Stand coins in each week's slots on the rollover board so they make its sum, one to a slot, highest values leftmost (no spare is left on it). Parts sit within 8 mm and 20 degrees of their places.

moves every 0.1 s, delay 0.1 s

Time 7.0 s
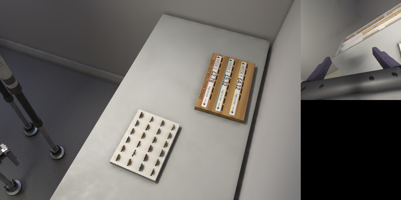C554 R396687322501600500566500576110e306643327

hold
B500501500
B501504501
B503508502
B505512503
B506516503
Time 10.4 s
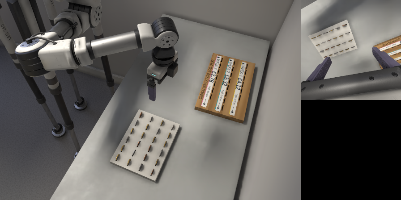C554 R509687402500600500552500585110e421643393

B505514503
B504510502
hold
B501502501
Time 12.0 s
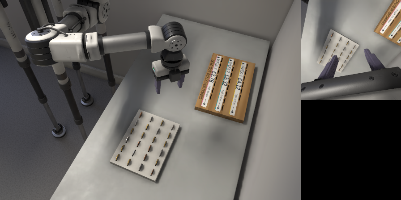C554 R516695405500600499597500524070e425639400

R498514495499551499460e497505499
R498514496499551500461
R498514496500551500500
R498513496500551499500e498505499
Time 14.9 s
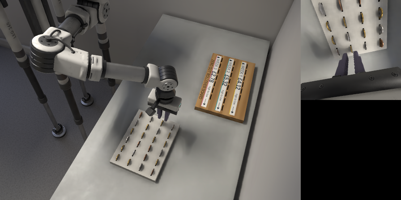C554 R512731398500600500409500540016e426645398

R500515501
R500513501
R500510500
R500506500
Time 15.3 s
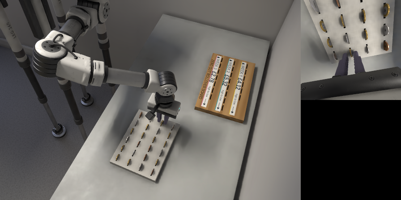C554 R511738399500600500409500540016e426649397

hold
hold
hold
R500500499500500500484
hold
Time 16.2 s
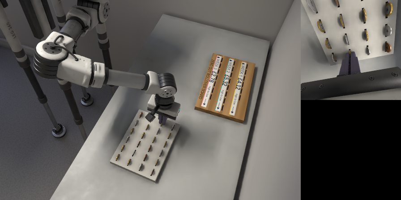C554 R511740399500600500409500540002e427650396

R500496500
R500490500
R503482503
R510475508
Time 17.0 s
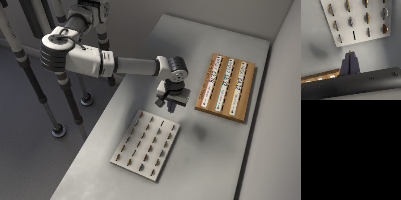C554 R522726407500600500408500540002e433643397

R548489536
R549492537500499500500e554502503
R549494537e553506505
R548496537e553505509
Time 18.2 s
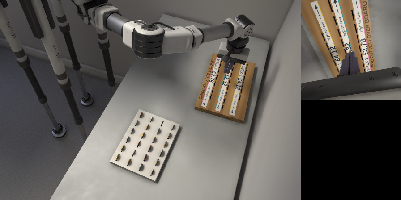C554 R581722452499600500407499537002e498647413

R548509536
R546510535500499500500
R541512531500499500500
R534513526
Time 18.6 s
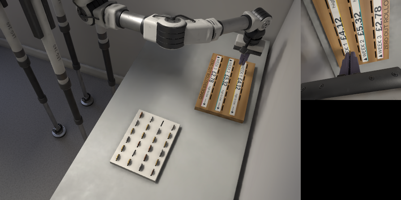C554 R601725466499600500407499536002e516653430

R525513518
R516512511
R509508505
hold
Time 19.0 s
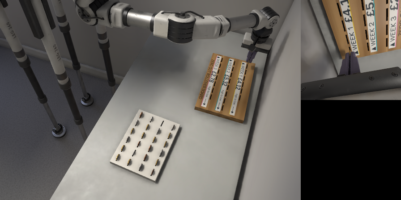C554 R610730474499600500406499535002e525659443

R501501500
hold
hold
R500507500499499499500
R500513501499499498500
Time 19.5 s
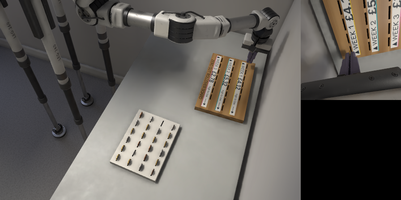C554 R610731474500600500406500535002e526660444

R500515501
R500513500
R500511500
R500509500
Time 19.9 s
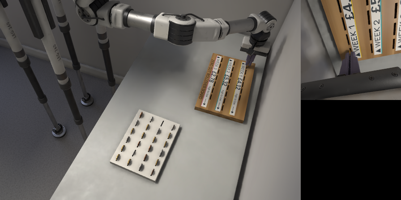C554 R611735474502600499406502535002e526662444

hold
hold
hold
R500500500500500500514
hold
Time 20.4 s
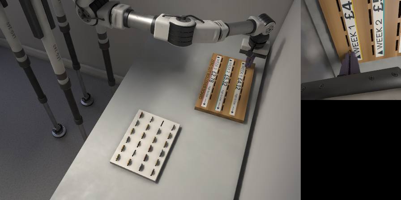C554 R610738474501600499406502535002e526664444

hold
hold
hold
hold
R500496500
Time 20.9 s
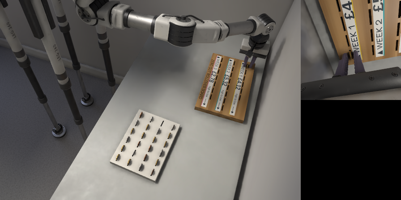C554 R611738474501600499406502535016e526664444

R500490500
R497481497
R491474491
R481472481500501500500
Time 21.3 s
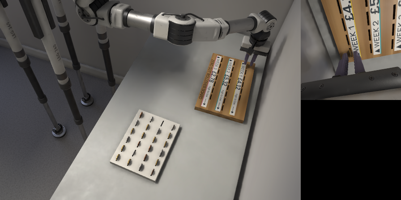C554 R610733473501600499406502534016e525662443

R470475470
R461481461500501500500
R456486457
R454490456501501500500
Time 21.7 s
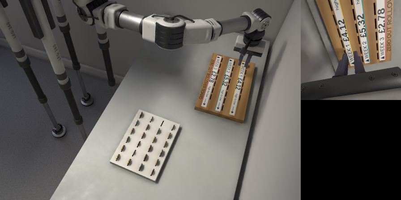C554 R597724460502600499407502536016e515653429

R454493455e454489459
R454496455501501501500e452492463
R454499455500501501500e453494468
R453500455500501501500
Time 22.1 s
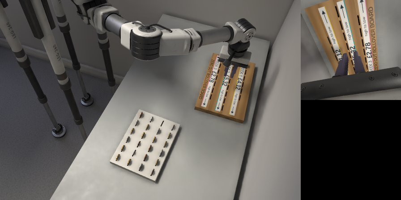C554 R578721442502600500407502537016e496647412

R453501455500501501500
R454502455
R454504455500501501500
R454506455
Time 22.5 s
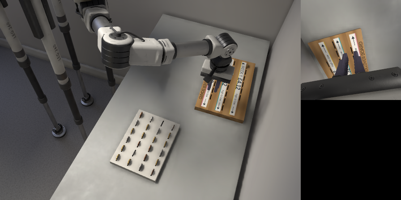C554 R559722424501600500408501538016e475645401

R454507456501501500500
R454508456
R454509456500501501500
R455511457500501501500
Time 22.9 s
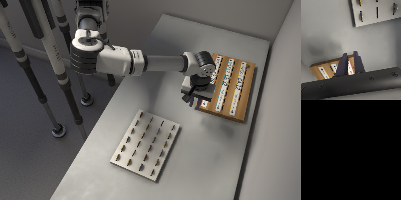C554 R540725406501600500408501539016e454645396

R458513459e458508498
R462514464500501500500e464510499
R469515471
R478514479500501501500
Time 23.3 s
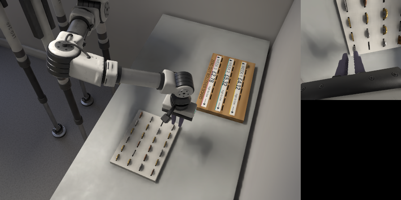C554 R525730391501600501408501540016e437647395

R486512486
R493508492
hold
hold
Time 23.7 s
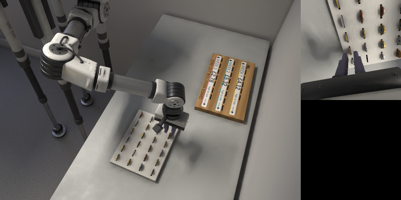C554 R518734385500600501409500541016e432650395

hold
R501505500
R501510499
R501513499
R501510500
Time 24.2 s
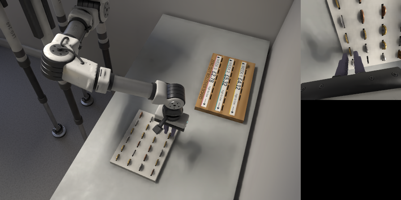C554 R518736385500600500409500541016e432651395

R500506500
hold
hold
hold
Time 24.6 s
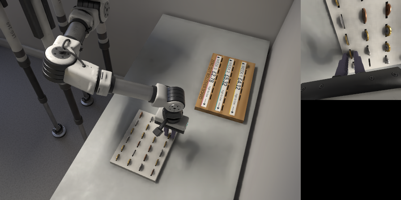C554 R518739384500600500409500541016e433652395

R500500500500500500484
hold
hold
hold
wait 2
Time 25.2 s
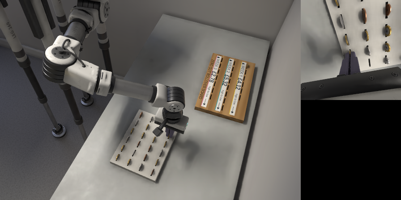C554 R518739384500600500409500541002e433652395

R500496500
R500490500
R504482504
R510475510
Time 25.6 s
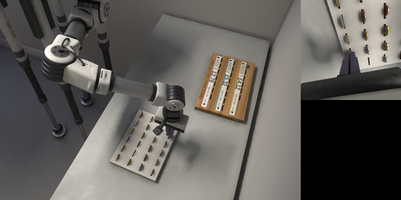C554 R518738384500600500409500541002e432651395

R521472519
R532474528
R541480537500499500500
R547485542
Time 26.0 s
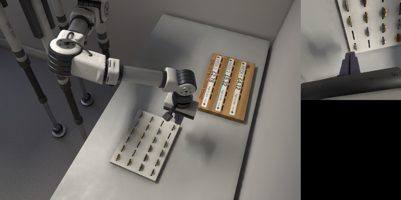C554 R528726393500600500409500541002e438646396

R549488544500499499500
R550491545500499499500
R550495545e552504508
R550497546500499500500
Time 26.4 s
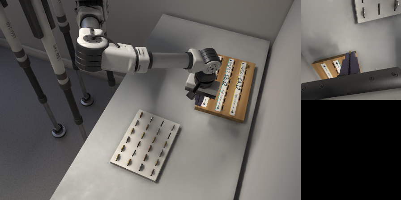C554 R545722409501600500408501539002e457643397

R550499546
R550500546500499499500
R550502545500499499500
R550503545
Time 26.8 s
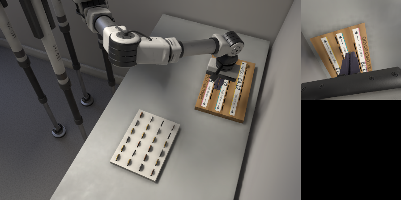C554 R566721428500600500408500538002e480646403

R550505545500499500500
R549507545
R547509544500499499500
R545511541
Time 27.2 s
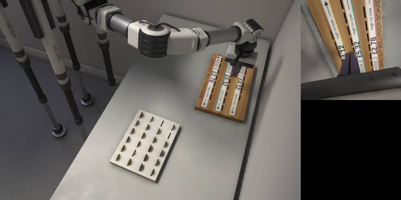C554 R589723449500600501407500537002e502650416

R539513535500499499500
R532513528
R523513520500499499500
R515511513
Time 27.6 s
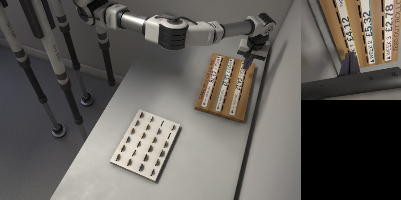C554 R603728461501600501407501536002e518656432

R508508506
R503504502
hold
hold
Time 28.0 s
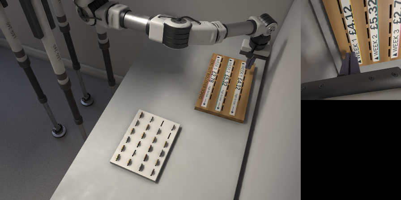C554 R607731465502600501407501535002e521659436

hold
R500506500
R500511499
R500514499
R500512500
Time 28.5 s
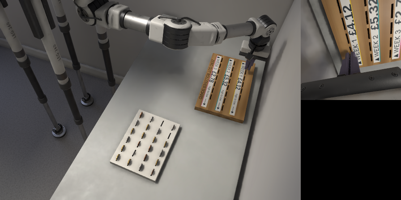C554 R607733465502600501407501535002e521660436

R500510500
R500508500
R500505500
hold
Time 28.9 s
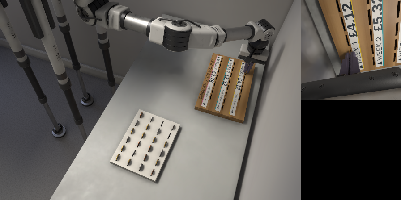C554 R607738465502600501407501536002e522662436

hold
hold
R500500500500500500514
hold
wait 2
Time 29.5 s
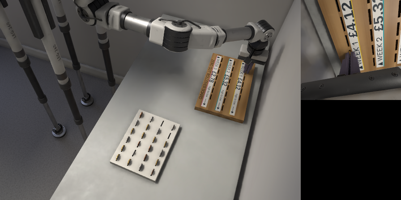C554 R607738465502600501407501535002e522663436

hold
hold
R500496500
R500490500
R497482497
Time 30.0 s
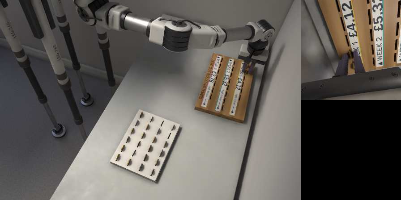C554 R607737465502600501407501535016e522663436

R491475491
R481472480
R469474470
R461480461500501500500
